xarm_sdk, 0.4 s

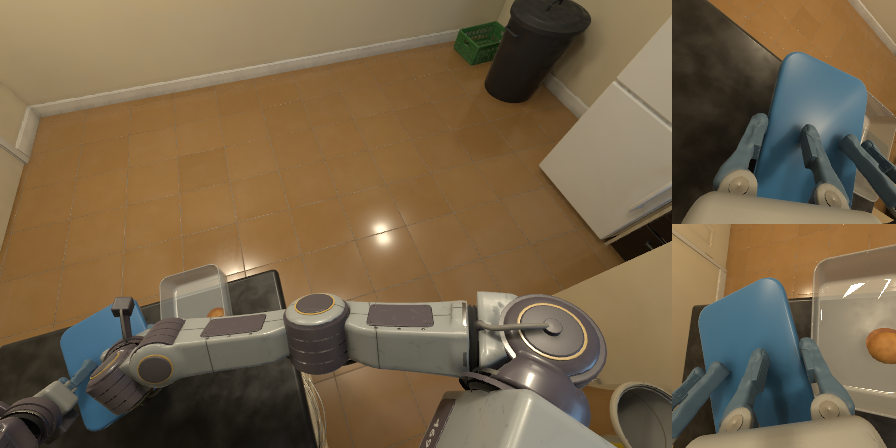R 550 91 1025, 63 -6 -77, -33 -92 -20, 33. L 584 195 1026, 53 -35 -78, -32 -93 20, 35. Base. Camera 199 -54 1613, 29 -40 -87, -81 -58 0
right.set_servo_cartesian([550.2, 91.1, 1024.6, -165.4, -37.0, -28.4])
right.set_gripper_position(389)
left.set_servo_cartesian([584.5, 195.2, 1025.6, 165.7, -36.7, -10.3])
left.set_gripper_position(411)
base.move(0.0, 0.0, 0.0)

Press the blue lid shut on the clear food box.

right.set_servo_cartesian([550.0, 94.1, 1025.4, -164.7, -37.0, -28.5])
right.set_gripper_position(360)
left.set_servo_cartesian([583.6, 191.1, 1025.6, 165.0, -36.7, -10.2])
left.set_gripper_position(381)
base.move(-3.7, 6.2, -1.3)
